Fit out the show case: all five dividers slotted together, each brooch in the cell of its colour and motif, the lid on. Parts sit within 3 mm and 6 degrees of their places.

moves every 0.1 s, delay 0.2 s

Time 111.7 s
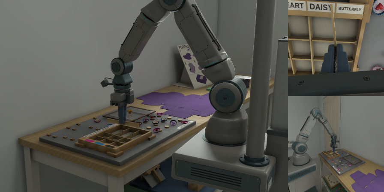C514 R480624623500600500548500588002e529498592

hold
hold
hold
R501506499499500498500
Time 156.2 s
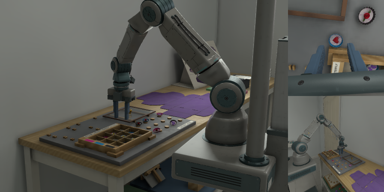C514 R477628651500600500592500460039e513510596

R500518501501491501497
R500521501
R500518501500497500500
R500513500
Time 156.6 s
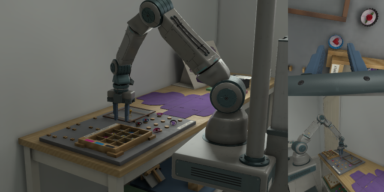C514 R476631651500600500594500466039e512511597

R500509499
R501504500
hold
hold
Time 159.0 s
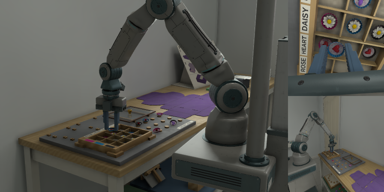C514 R469627608500600500595500468031e518503573

R496508480
R498507490
hold
hold
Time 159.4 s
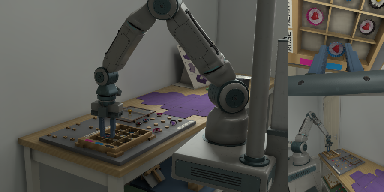C514 R466629595500600500595500468031e518503566

hold
hold
R500503500500501500500
R499506500
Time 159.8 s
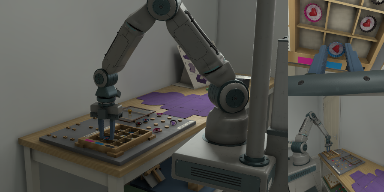C514 R466629594500600500595500468031e518503566

R499507500
R499505500501500500503
R500503500
hold
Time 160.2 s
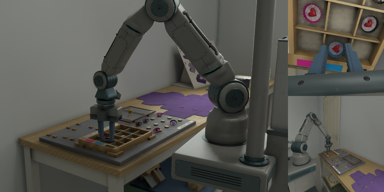C514 R466632594500600500594500467031e516505566

hold
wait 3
R500493500
R501487501500500500505
R504486508
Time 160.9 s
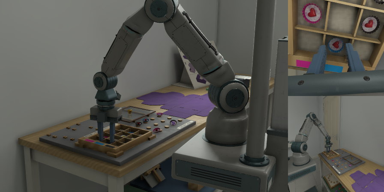C514 R466632594500600501594500467034e516505566

R509491517
R516496531
R521498542
R526499551
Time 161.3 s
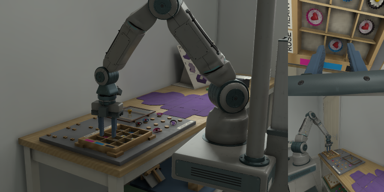C514 R467628597500600501594501467039e519502567

R528500556
R529500558
R529500559e502502531
R529500559500500500500e502504531
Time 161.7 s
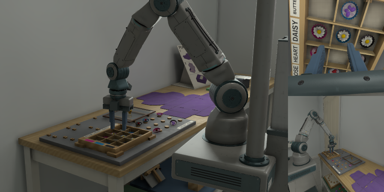C514 R477627616500600501594500467039e521501578

R529500559e502505533
R530499559e503506534
R529498558
R526498552
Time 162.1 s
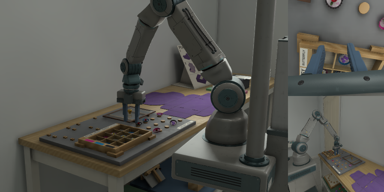C514 R489627641500600500594500467039e522502591

R522499545
R517499534
R512499523500500500500
R505499511
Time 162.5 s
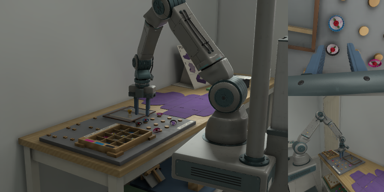C514 R500626662500600500594500467039e524505604

R501500503
hold
hold
R497500492500496500473
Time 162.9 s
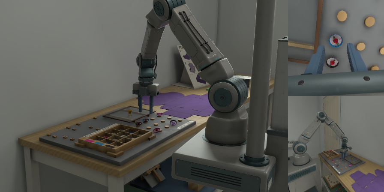C514 R503626669500600500595500467039e524506608

R492500483500491500500
R486499471500484500500
R481499461500479500500
R477500452500475500500
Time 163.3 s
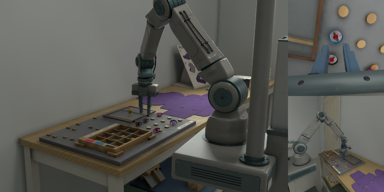C514 R502626665500600500596500473012e524505606

R475500447500472500500
R474500446500471500500
R474499446500471500500
R474499445500471500500
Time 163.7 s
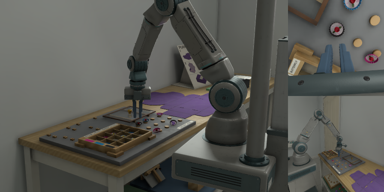C514 R493626647500600500600500506012e526501598

R474499445500471500500
R474500446500471500500
R474500447499471500500
R476500451499473500500
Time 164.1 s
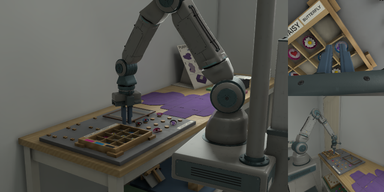C514 R482626625500600501589500546012e526499588

R480499458500477500500
R485499469500483500500
R490500479500489500500
R495500490
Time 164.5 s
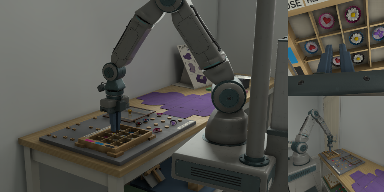C514 R472626605500600500565500576012e525499581

hold
hold
hold
hold
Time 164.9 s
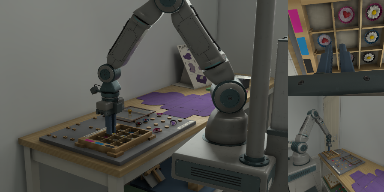C514 R470626599500600501558499582012e524499579

hold
R500509500500499500500
R500517500
R500519500
R500514500
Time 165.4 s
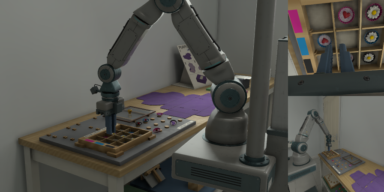C514 R470627599500600500558500582012e523500580

R500509500
R500506500
hold
hold
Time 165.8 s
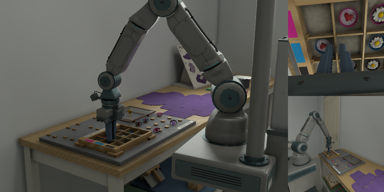C514 R470633599500600500557500582012e519502581

R500500500500500501496
hold
R500500501500500500497
hold
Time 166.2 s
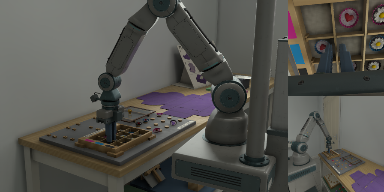C514 R469634599500600500557500582005e518503581

R500499500
R500497500
R500495500
R500492500500500500504
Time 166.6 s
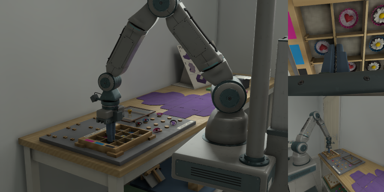C514 R469634599500600500557500582002e519503581

R500489500
R500481500
R499475501
R494479504
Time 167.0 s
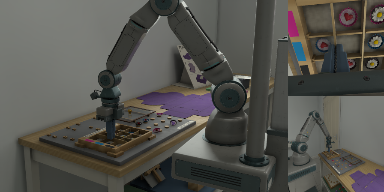C514 R469631599500600500557500582002e521501580

R487489509
R476497517
R467499524
R459499529
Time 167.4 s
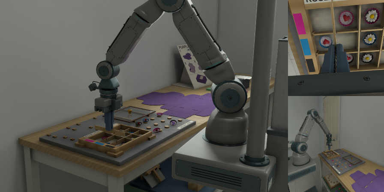C514 R467623600500600500557500582002e524499580

R455500532
R454501533e470528514
R454503533e470530514
R458507529
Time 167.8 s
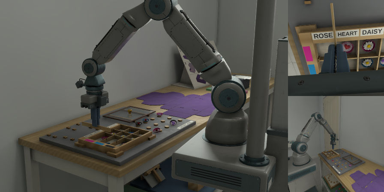C514 R451622611500600500557500582002e514507585

R464512526
R474514519
R482513512
R491508506
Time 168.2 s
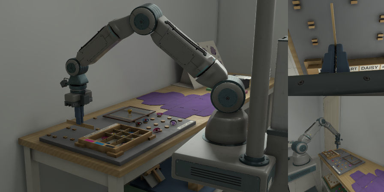C514 R435625624500600500557500582002e503519591

hold
hold
hold
R500508500
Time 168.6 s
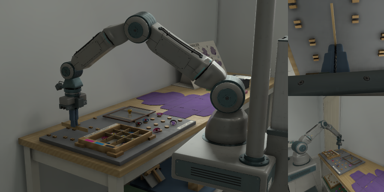C514 R430629627500600500557500582002e499525594

R500515500
R500516500
R500510500
R500506500
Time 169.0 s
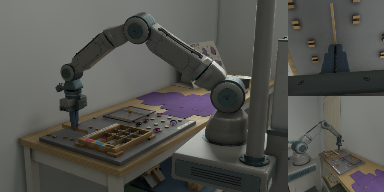C514 R430632627500600500557500582002e498526594

R500504500
R500502500
hold
R500500500
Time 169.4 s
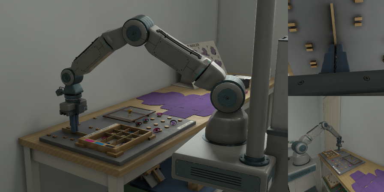C514 R430635627500600500557500582002e497528595

hold
hold
hold
R500500500500500500510
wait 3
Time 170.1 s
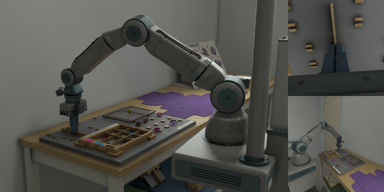C514 R430636627500600500557500582007e497528595

R500492500
R500478500
R504473497500500500488
R509482492
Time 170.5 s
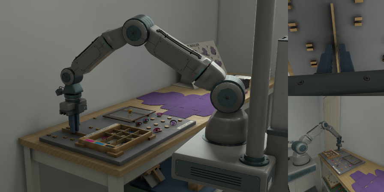C514 R430634627500600500557500582012e497528595

R517493485
R525498477
R532499470
R537500465
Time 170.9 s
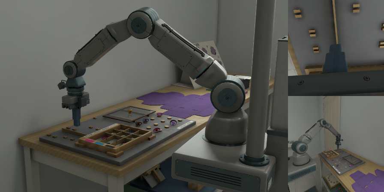C514 R434627623500600500557500582000e501521592

R539500464
R540500463
R538500465
R535500468
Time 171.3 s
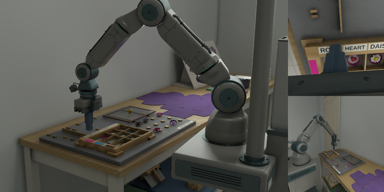C514 R449627609500600501557500582000e510510585

R528500475
R519500482
R511500490
hold
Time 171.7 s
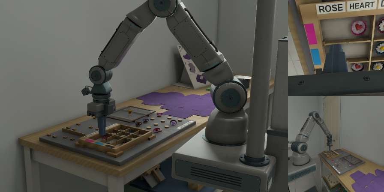C514 R462627597499600501557500582000e518503579

hold
hold
hold
R503507498
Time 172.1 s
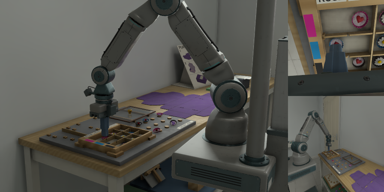C514 R464627595500600500557500582000e520501578

R506515496
R505519496
R502516499
R500511501
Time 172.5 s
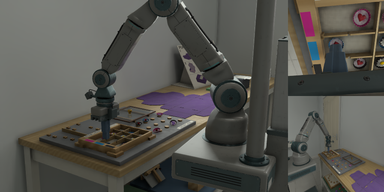C514 R465631594500600500557500582000e519502578

R500507501
R501503500
R502501501
R504500505
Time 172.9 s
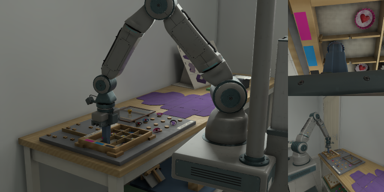C514 R466635594500600500557500582000e516504578

R506500508
R508500511
R509500513
R510500514
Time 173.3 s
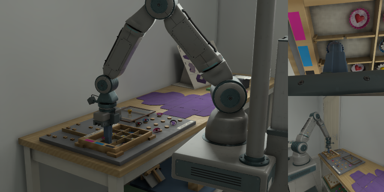C514 R467635596500600500557500582000e516504579

R510500513
R509500511
R508500509
R505500507
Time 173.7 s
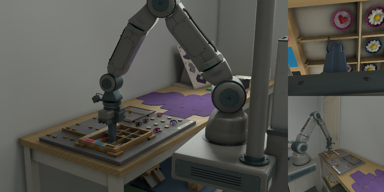C514 R471635602500600500557500582000e518503582

R503500504
hold
hold
R500497500
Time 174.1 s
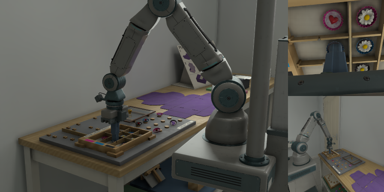C514 R473635604500600500557500582000e519503584

R500494500
R500490500
R500487500
R497484502
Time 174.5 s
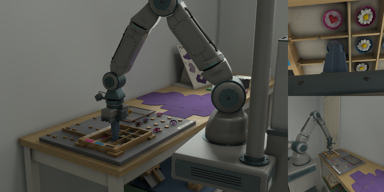C514 R473634604500600500557500582000e520502584

R494483504
R495489503
R498495501
hold
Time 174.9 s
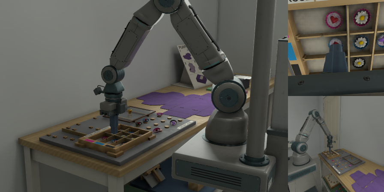C514 R472627605500600500557500582000e523500583

hold
R493498504500500500522
R484495508
R472491514
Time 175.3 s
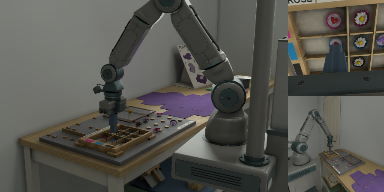C514 R471627605500600500557500582000e524499583

R463488518
R455485522
R452484524
R453485523
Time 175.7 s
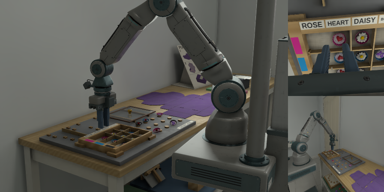C514 R459623611500600500557500582022e520502585

R459487520
R470490514
R480493510e489511502
R490496505
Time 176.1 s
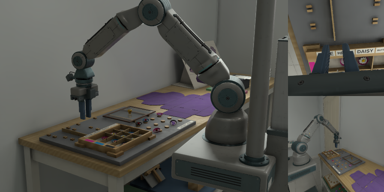C514 R441617620500600500557500582022e511510589

hold
hold
R501500500
R499502500
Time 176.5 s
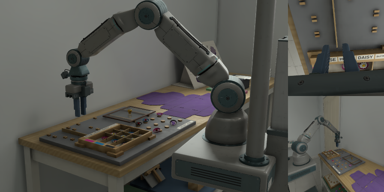C514 R437616622500600500557500582022e508513589

R494510504
R487519509
R482530513
R482534513
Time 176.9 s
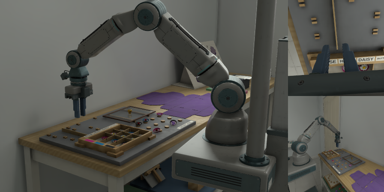C514 R436618623500600500557500582022e507514590

R488532509
R493526505
R497518501
R499512500
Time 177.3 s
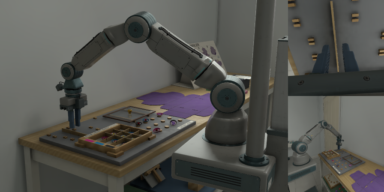C514 R430631627500600500557500582022e499525594

hold
R501502500
hold
R500500500500500500496
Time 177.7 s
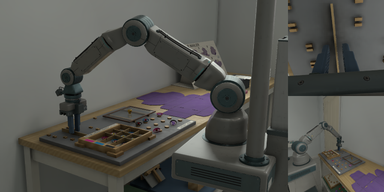C514 R430635627500600500557500582022e497528595

hold
R500500500500500500496
hold
R500500500500500500496
hold
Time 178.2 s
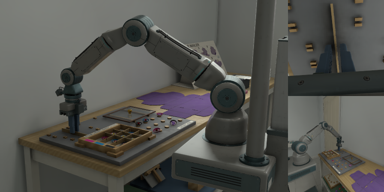C514 R430635627500600500557500582014e497528595

R500499500500500500497
hold
R500500501500500500497
hold
